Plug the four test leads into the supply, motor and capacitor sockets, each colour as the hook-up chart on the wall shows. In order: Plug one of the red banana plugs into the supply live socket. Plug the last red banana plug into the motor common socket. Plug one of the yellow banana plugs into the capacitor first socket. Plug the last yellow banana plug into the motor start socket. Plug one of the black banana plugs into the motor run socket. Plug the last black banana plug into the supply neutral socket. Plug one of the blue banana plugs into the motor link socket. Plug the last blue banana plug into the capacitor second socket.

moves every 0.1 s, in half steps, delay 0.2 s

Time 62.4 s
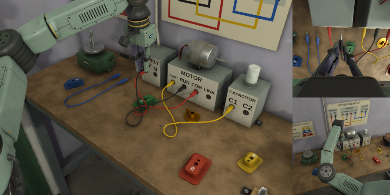C537 R496613436506600508577500437011e412575396

R506530505
hold
hold
hold
hold
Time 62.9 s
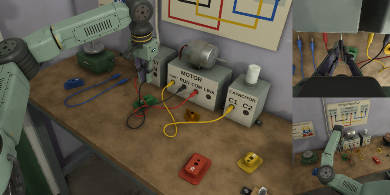C537 R497619437506599508578500437011e412579397

R506500508500502500500
R510500515500506500500
R514502517
R513502515502500499500
R513500515
R514500517503500498500
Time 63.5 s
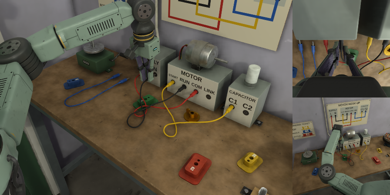C537 R499619440506599508576500435011e416579397

R513502515
R512502514
hold
hold
R505500507
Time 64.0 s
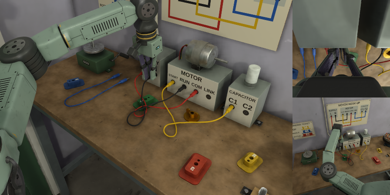C537 R500619441506600508576500435011e418579398

R501500502
R500500500
R499500498499500498500
hold
R499500498500500500500
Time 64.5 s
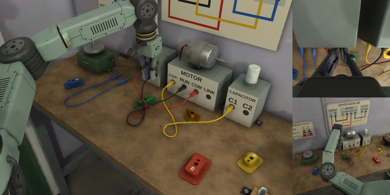C537 R500619441507599508576500435011e417579398

hold
hold
R499500498498500501519
hold
hold
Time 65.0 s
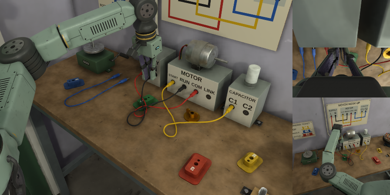C537 R500619441507599508576500435012e417579398

hold
hold
hold
hold
hold
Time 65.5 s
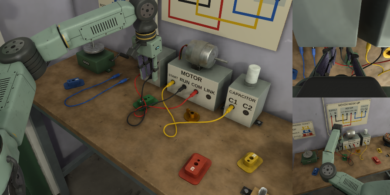C537 R500619441507599508576500435030e417579398

R495474496
R487446492500502500500
R466432499502506499500
R443440512500508500500
R424470527500512500500
R417504537500512500500
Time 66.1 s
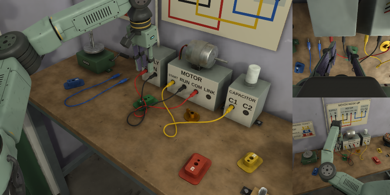C537 R493607441507599508574500432030e412573396

R418536539500512500500
R426552533498512501500
R445552523498508501500
R466540514500504500500
R483522504
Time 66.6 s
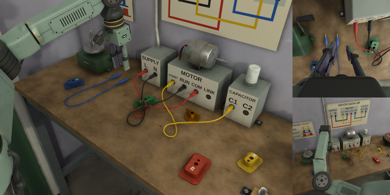C537 R473615450508599506566499425030e399579393

R496506501
R498500501501500502500
hold
R500504500
R500530500
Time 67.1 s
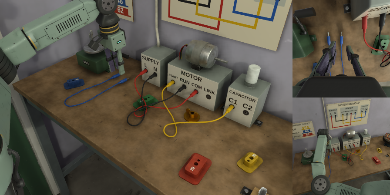C537 R471617451508599507566500424030e397580393

R500556500
R500558500
R500546500
R502528499
R502508499
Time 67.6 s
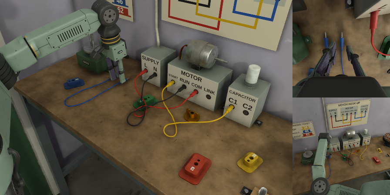C537 R471630451508599507566500425030e396586393

hold
hold
R500500500500500500470
hold
hold
hold
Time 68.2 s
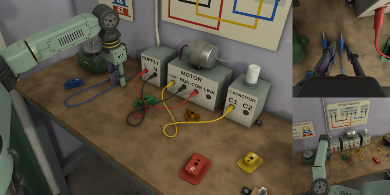C537 R471630451508599507566500425025e395587393

hold
hold
hold
hold
hold
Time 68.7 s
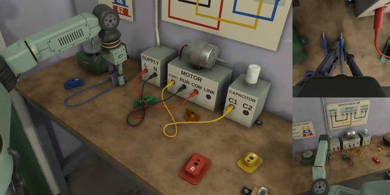C537 R471630451508599507566500425011e395587393

hold
R499468496
R502434489
R503404483
R504388481
R503382479
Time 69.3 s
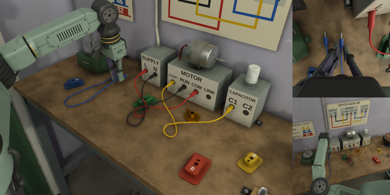C537 R471621449508599507566500425011e396580393

R506380477500496500500
R513386469
R524390457500496500500
R540408441498494501500
R554428427498494501500
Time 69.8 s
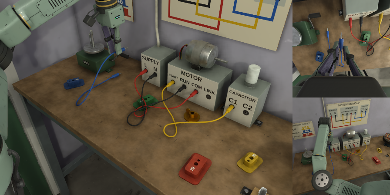C537 R474586441508599508568500426011e402563390

R568454415500496500500
R573478412499496498500
R579490410499494498500
R581498406
R582500408498496501500
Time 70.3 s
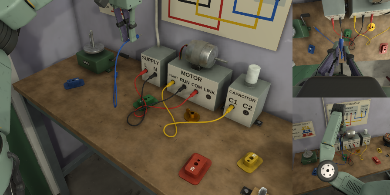C537 R490574420508599508571500429011e411554388

R583500409497494499500
R586502417499494498500
R593504427
R596520459500496500500
R596542488499494498500
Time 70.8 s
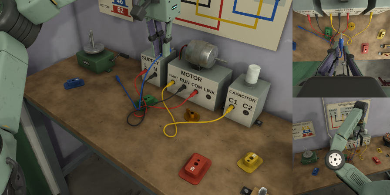C537 R513574396507599508574501433011e428549388

R571574512499494498500
R546602522501496497500
R528616527
R521616527502498499500
R517606525
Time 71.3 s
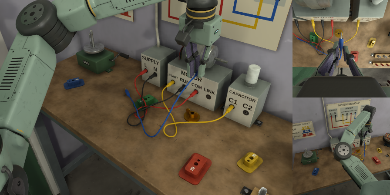C537 R533593395507599508577500436011e442558391

R515590521
R511568517
R509548513
R506526508
hold
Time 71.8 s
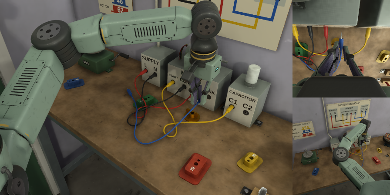C537 R537618401507599509577500437011e444569395

hold
hold
hold
hold
R506498508498502501500
R512500514
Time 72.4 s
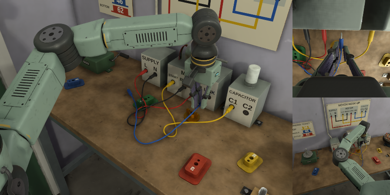C537 R537619401507599509578500437011e444569395

R514502517
R513500515
R513500515502500499500
R513500515503500498500
R512500514
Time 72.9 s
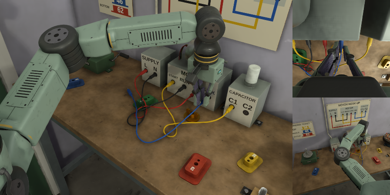C537 R540619404506600507577500436011e448570394

R511500512
R510500510502500496500
hold
R505500507
R501500502
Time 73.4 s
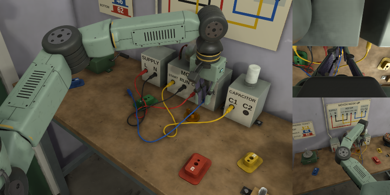C537 R541619406506600507577500436011e449571394

R500500500
R499498498500500500500
hold
hold
hold
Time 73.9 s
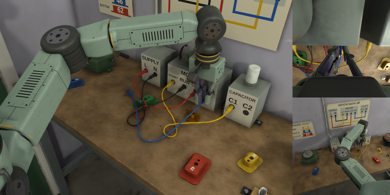C537 R541619406507599508577500436011e448570394

hold
R499498498500500500519
hold
R500500500
hold
hold
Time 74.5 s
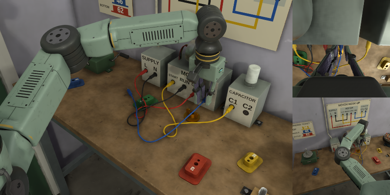C537 R541619405507599508577500436026e448570394

hold
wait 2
R489468495500498500494
R476436492500494500500
R444430509500478500500
R414446530500460500500e427460496
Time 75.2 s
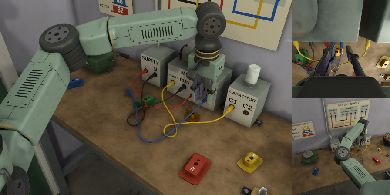C537 R539612405507599508578500438024e446567394

R397470544500450500500
R390488551500446500500
R389502557498444501500
R391506557498444501500
R391512557500444500500
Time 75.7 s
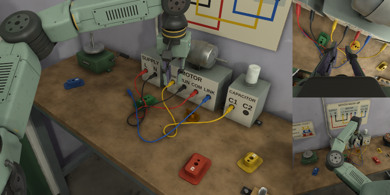C537 R509605418502599510599500483024e423560393

R391518557500444500500
R395530552498446501500
R405542545499452503500
R429546534501466502500
R453544523501482502500
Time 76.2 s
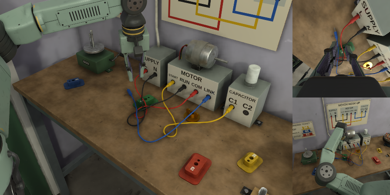C537 R483611431498599510596500528024e402562390

R478526510500494500500
R492508503
hold
hold
R514516493
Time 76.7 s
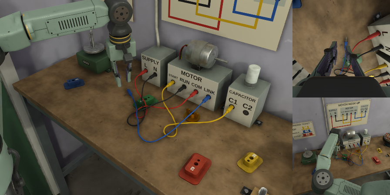C537 R477617434497599510593499536024e397565389

R525534488
R525544488
R517544493
R509538496
R503530498
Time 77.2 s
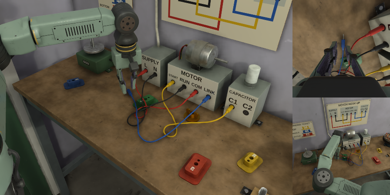C537 R481626432497599510593500536024e400568391

R500516500
hold
R500500500
hold
R500500500500500500476
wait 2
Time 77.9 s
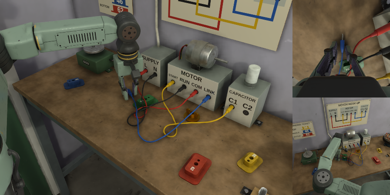C537 R482630431497599510593500536024e400570392

hold
hold
hold
hold
hold
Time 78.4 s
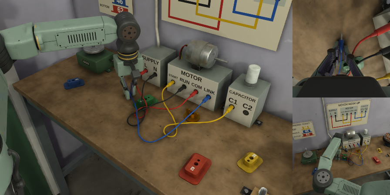C537 R482630431497599510593500536011e400570392

hold
hold
R503470498
R508434494
R510404490
R512388489500502500500
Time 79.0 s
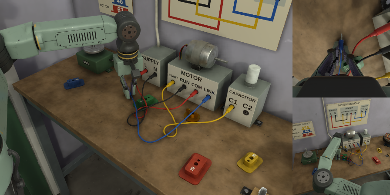C537 R483623431497599510593499536011e401567391

R513380491500510500500
R517378489499518503500
R526384482499526503500e539472497
R538390474500530500500e547478502
R556410462500530500500
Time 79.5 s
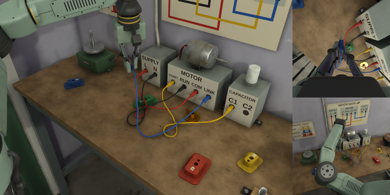C537 R486594428497599510596500527011e408555388

R576428448500530500500
R591456438501530502500
R596480435500530500500
R601492431500532500500
R601498429500532500500
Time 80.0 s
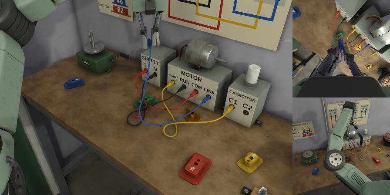C537 R508574413500599511600500496011e427548387

R600502430500530500500
R598502431501530497500
R600502430501532497500
R601506431499530498500
R599522435499530498500
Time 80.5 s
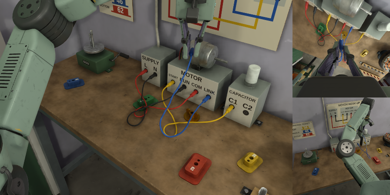C537 R535574393503599510594501466011e450548384

R595540440502532499500
R578570454502530499500
R559596472499528498500
R535616491499520498500
R516620506499512498500
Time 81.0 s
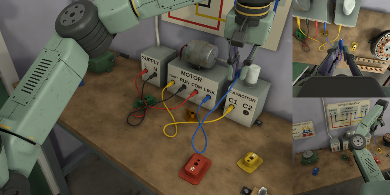C537 R558589379506599509581501441011e469556381

R507610510499506498500
R506590513
R508570512
R508550512
R505526507
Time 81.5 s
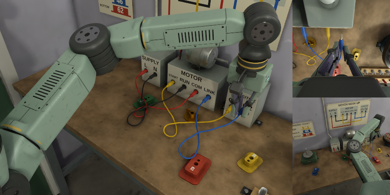C537 R561614381507599508578500437011e468569387

hold
hold
R500500500
hold
R502500503
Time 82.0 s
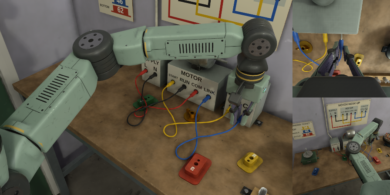C537 R562619382507599508578500437011e469571387

R506500508
R511500512
R512500514
R513500515502500499500
R514502517503500498500
R513502515
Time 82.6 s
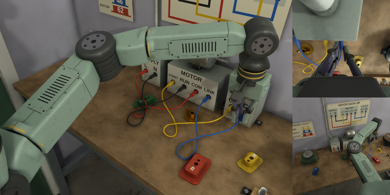C537 R564619385506600508578500437011e471571386

R512502514
R511502512
hold
R506500508
R502500503
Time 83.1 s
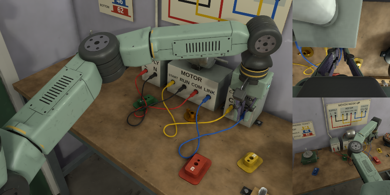C537 R565619386506600508578500437011e472571385

R500500500
R499500498502500499500
R499498498500500500500
hold
hold
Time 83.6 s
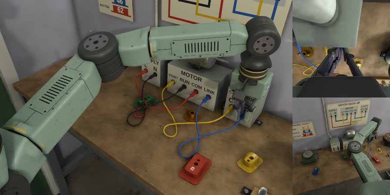C537 R565619386507599509578500437011e472571386

R499498498498500501519
hold
R499500498500500500500
hold
hold
hold
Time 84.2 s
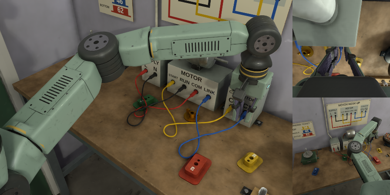C537 R565619386507599508577500437030e472571386

hold
hold
R494474495
R485448489
R465428485
R444428485
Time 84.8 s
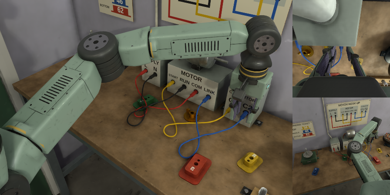C537 R564614385507599508578500437030e470568385

R426436487
R414448488
R409460491
R409466491
R428476494
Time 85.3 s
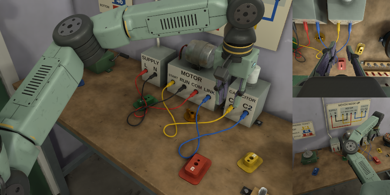C537 R546599381507599509578500437030e453560389

R446484496
R472492498
hold
hold
hold
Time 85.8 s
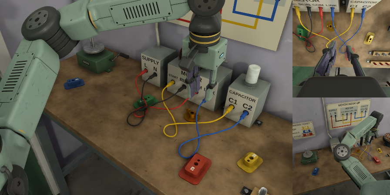C537 R532594380507599509578500437030e442558391

hold
hold
hold
hold
hold
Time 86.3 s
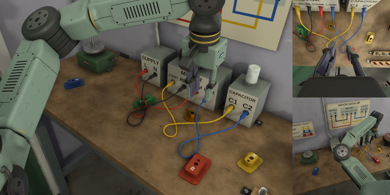C537 R532594380507599508578500437030e442558391

hold
hold
hold
hold
hold
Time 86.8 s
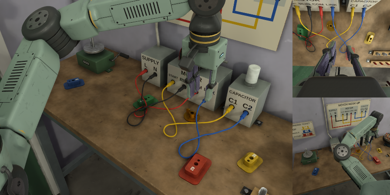C537 R532594380507599508578500437030e442558391

done
